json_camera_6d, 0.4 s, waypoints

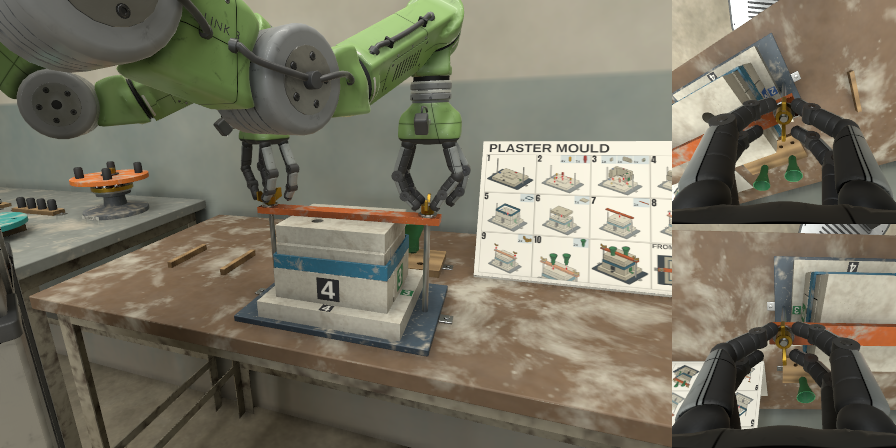R 146 -39 660, 4 96 29, -95 -6 32, 14, tips 18 -14 147, 18 16 147, -18 14 147, -18 -34 147. L -123 -60 765, 4 96 29, -66 -19 73, 15, tips 19 15 147, 18 -16 147, -18 -34 146, -18 17 147. Base. Camera 371, -4 -96 -29
{"right": {"position": [0.146, -0.039, 0.660], "rotation": [-0.324, 0.286, -0.902, -0.945, -0.060, 0.320], "gripper": 0.014, "thumb": [0.018, -0.014, 0.147], "index": [0.018, 0.016, 0.147], "middle": [-0.018, 0.014, 0.147], "ring": [-0.018, -0.034, 0.147]}, "left": {"position": [-0.123, -0.060, 0.765], "rotation": [-0.753, 0.219, -0.620, -0.656, -0.193, 0.729], "gripper": 0.015, "thumb": [0.019, 0.015, 0.147], "index": [0.018, -0.016, 0.147], "middle": [-0.018, -0.034, 0.146], "ring": [-0.018, 0.017, 0.147]}, "base": [0.000, 0.000, 0.000]}

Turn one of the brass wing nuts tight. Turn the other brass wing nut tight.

{"right": {"position": [0.147, -0.039, 0.660], "rotation": [-0.324, 0.286, -0.902, -0.945, -0.061, 0.321], "gripper": 0.000, "thumb": [0.018, -0.006, 0.147], "index": [0.018, 0.009, 0.147], "middle": [-0.018, 0.009, 0.146], "ring": [-0.018, -0.034, 0.147]}, "left": {"position": [-0.123, -0.060, 0.765], "rotation": [-0.753, 0.219, -0.620, -0.656, -0.194, 0.729], "gripper": 0.000, "thumb": [0.019, 0.007, 0.147], "index": [0.018, -0.007, 0.147], "middle": [-0.018, -0.034, 0.146], "ring": [-0.018, 0.009, 0.147]}, "base": [0.000, 0.000, 0.000]}
